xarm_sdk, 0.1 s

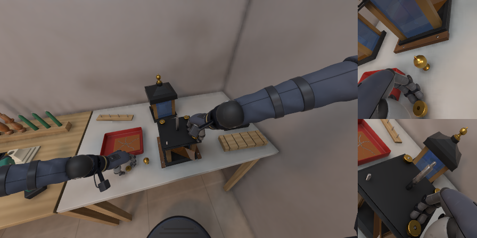R 446 -70 179, -1 0 -100, 85 52 -1, 31, tips 15 24 124, 24 69 125, 7 69 125, -10 40 66, -22 39 59. L 375 243 15, 2 1 -100, -78 63 -1, 35, tips 15 -22 124, 23 -72 125, 6 -72 125, -10 -40 66, -21 -39 60. Base. Head 0 45. Camera 132 -1 590, 71 0 -70, 0 -100 0
right.set_servo_cartesian([445.7, -69.6, 179.1, -179.6, -0.1, 121.3])
right.set_gripper_position(271)
right.move_thumb(14.9, 23.8, 124.0)
right.move_index(24.0, 69.2, 125.2)
right.move_middle(6.6, 69.5, 125.2)
right.move_ring(-9.6, 40.1, 65.7)
right.move_little(-21.6, 39.2, 59.5)
left.set_servo_cartesian([375.2, 243.4, 14.8, -179.4, 1.2, -128.8])
left.set_gripper_position(308)
left.move_thumb(15.1, -21.8, 124.0)
left.move_index(23.4, -71.6, 125.0)
left.move_middle(6.2, -71.7, 125.0)
left.move_ring(-9.6, -40.1, 66.4)
left.move_little(-21.2, -39.1, 59.5)
base.move(0.0, 0.0, 0.0)
head.move(0.0, 44.8)

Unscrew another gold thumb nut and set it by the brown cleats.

right.set_servo_cartesian([445.7, -68.3, 178.9, -179.6, -0.1, 96.8])
right.set_gripper_position(272)
right.move_thumb(14.8, 23.9, 124.4)
right.move_index(24.0, 68.9, 125.3)
right.move_middle(6.5, 68.7, 125.3)
right.move_ring(-9.6, 40.3, 65.3)
right.move_little(-21.2, 39.0, 59.4)
left.set_servo_cartesian([375.1, 244.4, 14.2, -179.2, 1.2, -128.8])
left.set_gripper_position(305)
left.move_thumb(15.4, -22.4, 124.0)
left.move_index(23.5, -71.8, 125.0)
left.move_middle(6.2, -71.9, 125.0)
left.move_ring(-9.6, -40.1, 66.6)
left.move_little(-20.7, -39.1, 59.5)
head.move(0.1, 44.9)
